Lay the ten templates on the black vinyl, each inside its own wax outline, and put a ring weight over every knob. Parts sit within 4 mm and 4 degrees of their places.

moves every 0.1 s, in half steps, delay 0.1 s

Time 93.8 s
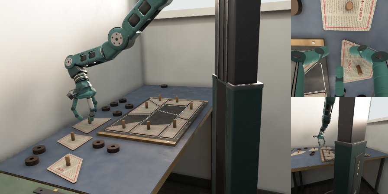C516 R430597529503600500444502583047t500468652i528516653m473516652e476515523

R478494386500520500500
R483494386498520501500
R486494384498522501500
R489494384498522501500
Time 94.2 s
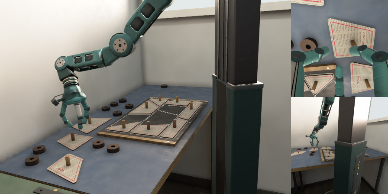C516 R425596505503600500457501590047t500468652i528516653m473516652e479520511

R493494384500522500500
R498498383499522503500
R503502385499524503500
R508510391499524503500
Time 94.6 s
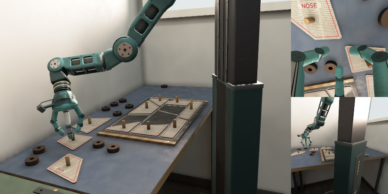C516 R424595484503600500469501595047t500468652i528516653m473516652e482524500

R510518402499524503500
R510526430499518503500
R508524460499512503500
R505516485
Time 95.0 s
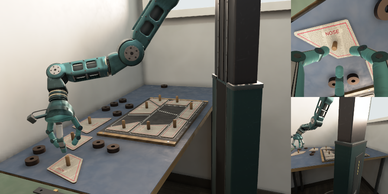C516 R425598462501600500487500599047t500468652i528516653m473516652e486526492

hold
hold
hold
R502514499t500502500i497499500m502499500
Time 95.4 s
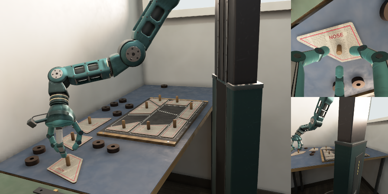C516 R426600460500600500489500599047t500468652i528516653m473516652e486526491

R503530501t500508500i493496500m506496500
R503540501t500512500i489494500m510494500
R501540502t500512500i489494500m510494500
R500530500t500512500i489494500m510494500
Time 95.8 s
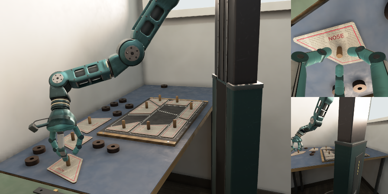C516 R427605460500600500489500599034t500475652i522513653m477513652e485525491

R500518500t500510500i493496500m510494500
Rt500507497i491495495m508495496
Rt500515492i479488487m519489488
R500498500t500520487i473484480m525486481
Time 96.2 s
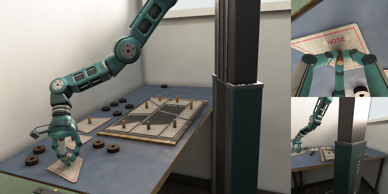C516 R427610460500600500489500599012t500487653i513507653m487507653e482523490

R498494501t500522486i471483478m527484479
R497484502501502502500t500523485i470483476m528484477
R495470508498504501500
R492444517498506501500
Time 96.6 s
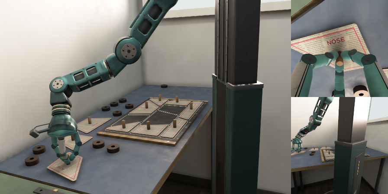C516 R426608460500600500489500599007t500489651i511506651m489506651e483524491

R487424532497510502500
R493418549497518502500
R504426566498522501500
R520444584499528498500
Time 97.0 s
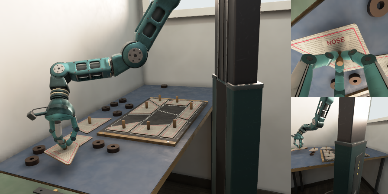C516 R424595466498600498497502600007t500489651i511506651m489506650e489528495

R531464599499532498500
R542482606501536497500
R547494605502536499500
R550502606502536499500
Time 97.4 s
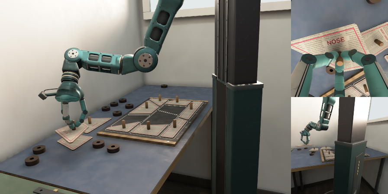C516 R430586485498600497519503598007t500489651i511506651m489506650e500534502

R553506604501536497500
R554506601501536497500
R556506602502536499500
R557504599503536501500
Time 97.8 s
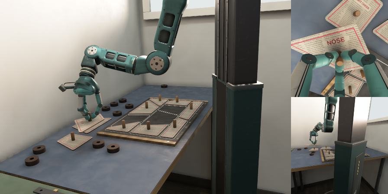C516 R441587506499600497543503590007t500489651i511506651m489506650e512538507

R559504598503538498500
R560504597503538498500
R562506598503538501500
R565508596503538501500
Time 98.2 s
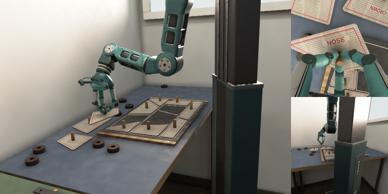C516 R453588527498600499566502575007t500489651i511506651m489506650e522540508

R566510593502538499500
R567518592502538499500
R564530587502538499500
R559548572502534496500
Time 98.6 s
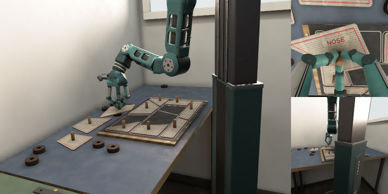C516 R465589544498600499582502558007t500489651i511506651m489506650e528541508

R550560554501528497500
R536554534501520497500
R522538519501512497500
R509520506501506497500
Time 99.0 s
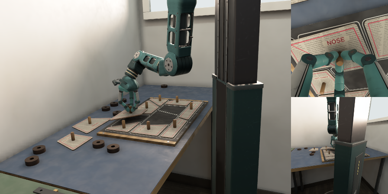C516 R477601558499600499593501536007t500489651i511506651m489506650e529541509

hold
R500500500
hold
R500500500
R497510499502500503500
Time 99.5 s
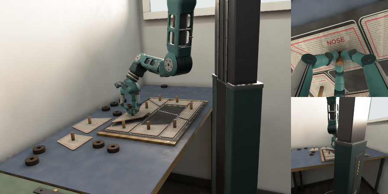C516 R478603559500600500594500534007t500489651i511506651m489506650e529541509

R497520499505498504500
R499520498
R500514500
hold
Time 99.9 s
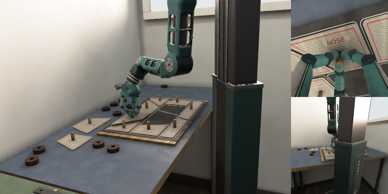C516 R478606559498600502594501535007t500489651i511506651m489506650e530541508

R498502501
hold
R500500500
Rt500518490i477486483m522487485
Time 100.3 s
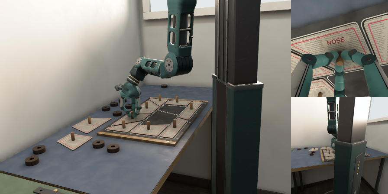C516 R478607559498600502594501535007t500489651i511506651m489506650e530541508

R500502500t500506497i491495495m508495496
Rt500499500i501500500m499500500
Rt500499500
Rt500498500i501501500m499501500
Rt500498500i501501500m499501500
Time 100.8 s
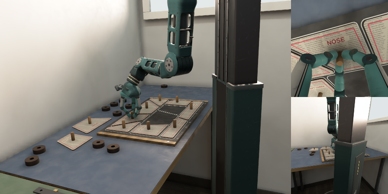C516 R478607559498600502594501535012t500486651i512507652m487507651e530541508

R500500500t500494500i505503500m495503500
R500486500t500488500i512507500m488507500
R499466498t500485501i514508501m486508501
R486446492t500488501
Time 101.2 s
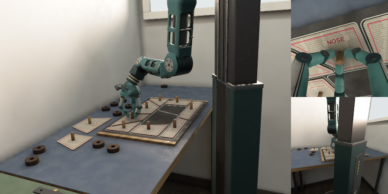C516 R478606559498600502594501535029t500477651i520511652m480511651e530541508

R469434484497502499500
R443442469
R422460454496502498500
R406480441
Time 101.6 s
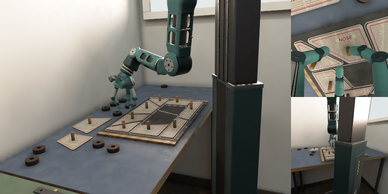C516 R470594554499600501594501534047t500468652i527516653m473516652e529541508

R402492434497502499500
R403500431
R403504428498504501500
R405504427
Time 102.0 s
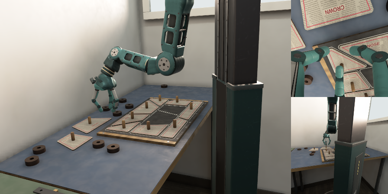C516 R450592541500600500595500533047t500468652i528516653m472516652e522540510

R404504426500504500500
R406504425
R409508422499504503500
R418518426499504503500
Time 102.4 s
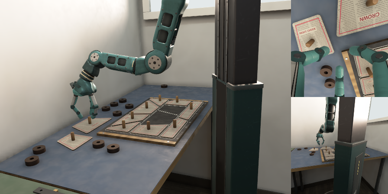C516 R430593525501600500595499530047t500468652i528516653m472516652e511537510

R432526432
R453530451501502502500
R475528471
R492518486
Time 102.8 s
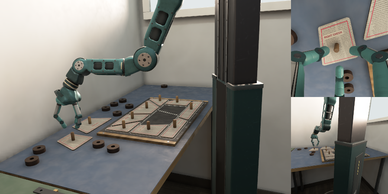C516 R418599513500600500596500528047t500468652i528516653m472516652e500534508

hold
hold
hold
R499516503t500502500i497498500m502499500
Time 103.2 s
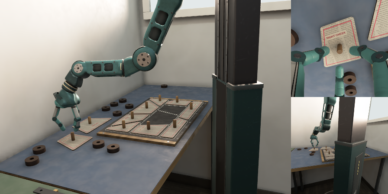C516 R417600512500600500596500528047t500468652i528516653m472516652e499533507

R499530503t500508500i492496500m506496500
R499540503t500511500i489494500m510494500
R499540503t500512500i489494500m510494500
R501530502t500512500i489494499m510494500
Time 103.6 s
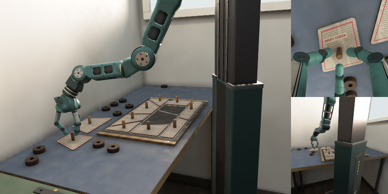C516 R417605512500600500596500528034t500475652i521512653m477513652e498533507

R503518501t500510500i495497499m510494500
R500506500t500505500i495497500m504498500
Rt500503500i496498500m504497500
R500498500t500508496i489493494m511494494
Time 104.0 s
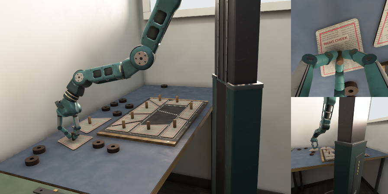C516 R417610513500600500596500528012t500487653i513507653m487507653e496532508

R500494500t500517490i479488485m521488485
R500482504t500514492i483490488m518490488
R504466510t500512493i485492490m515491490
R512440523t500511494
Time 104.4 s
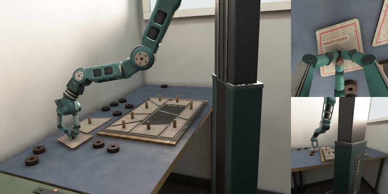C516 R417607513500600500596500528008t500488652i511506652m489507652e497533508

R522418538500498500500t500512493i485491490
R537414555t500514492i482490488m518490488
R555428565499496498500t500516491i480488486m521488486
R572450573t500519489i476486483m524486483
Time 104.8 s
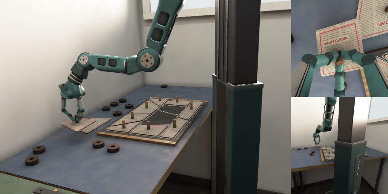C516 R423592522499600500596501529008t500488652i511506652m489507652e503535509

R581468577t500520488i475485481m525485481
R591486578499498498500
R594496575
R595502573501498497500
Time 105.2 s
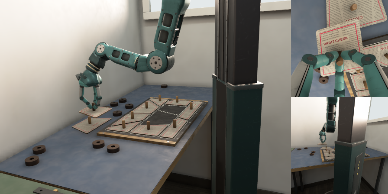C516 R437586535499600499595501530008t500489651i511506651m489506652e513538512

R595506573
R597508572
R597508569
R600508565
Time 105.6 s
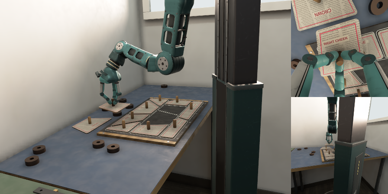C516 R460587552500600499595501531008t500489651i511506651m489506652e522540512

R601508564501500497500
R603508563
R603508563
R603508563
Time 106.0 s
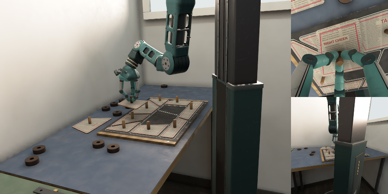C516 R481589565500600499595500531008t500489651i511506651m489506652e527540513

R602508561
R604508557
R606510556502500499500
R607514554
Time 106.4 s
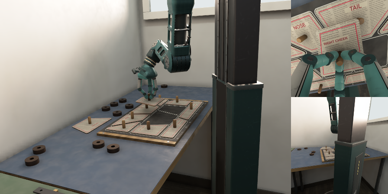C516 R502590577500600499595500531008t500489651i511506651m489506652e530540518

R605522550
R595538542
R582550533
R556548522
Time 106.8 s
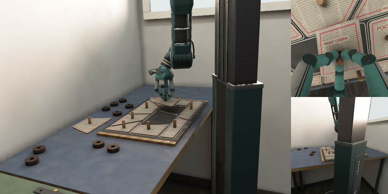C516 R522596587499600500595501531008t500489651i511506651m489506652e535538526

R532536510502502499500
R514520503
Rt500517490i478487484m522487484
Rt500513493i482489488m517489489
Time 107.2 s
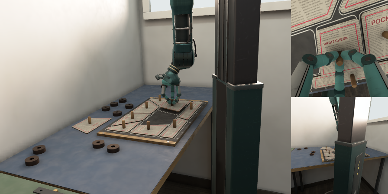C516 R529603589500600500595500531008t500489651i511506651m489506652e537537529

Ri482489488
Ri482489488
R496510500500498500500i482489488
R493520500500496500500
R494520499
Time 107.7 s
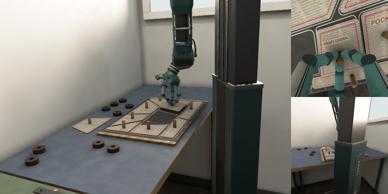C516 R528603589500600500595500531008t500488652i511506652m489507652e537536529

R498512501
R500506500
hold
hold
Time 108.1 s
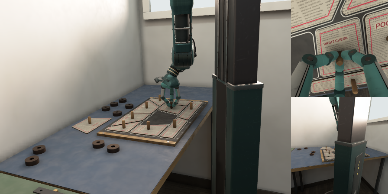C516 R528607589500600500595500532008t500488652i511506652m489507652e537536530

hold
R500500500t500507497i491494495m509494495
R500502500t500501500i499500500m501500500
Rt500499500i501500500m499500500
Rt500498500i501501500m499501500
Rt500498499i501501499m499501499
R500500500t500498499i502501499m498501499
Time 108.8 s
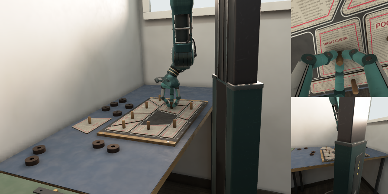C516 R528607589500600500595500532013t500486652i513507652m487508652e537536530

R500486500t500491500i508505500m492505500
R497470499t500486501i512507501m488507501
R485446502t500485501i513507501m488507501
R467430504498500501500
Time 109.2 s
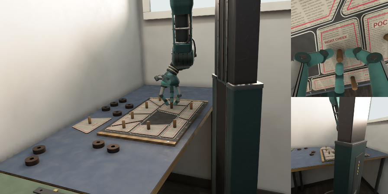C516 R527603589500600500595500532033t500475652i521512652m478513652e537536529

R442434501i505503500
R419450494497498499500m498501500
R399472485t500499500
R391488481
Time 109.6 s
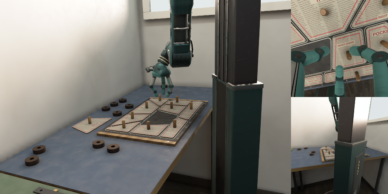C516 R514591589500600499594500533047t500468653i528516652m473516653e534537529

R388498476
R390504475
R390506472498502501500
R390508472
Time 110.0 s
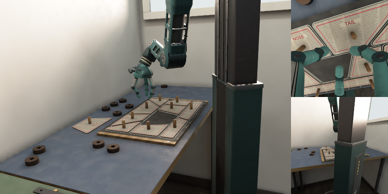C516 R491591584501600499594500533048t500468653i528516652m472516653e527537527

R389508470
R391508469
R391506465501502502500
R390504463
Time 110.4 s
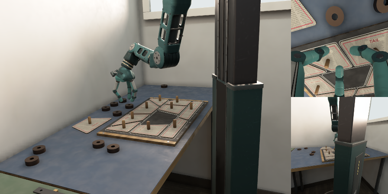C516 R469592577501600498595500532048t500468653i528516652m472516653e520536527

R391504462
R393504461499502503500
R394508458
R397510456501502502500
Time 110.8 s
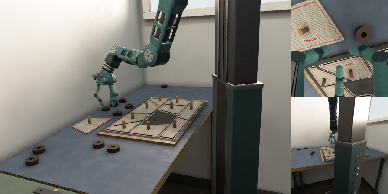C516 R446593569501600498595500531048t500468653i528516652m472516653e510533528

R404516456502504503500
R417524458
R444528467501502502500
R468526480503502501500
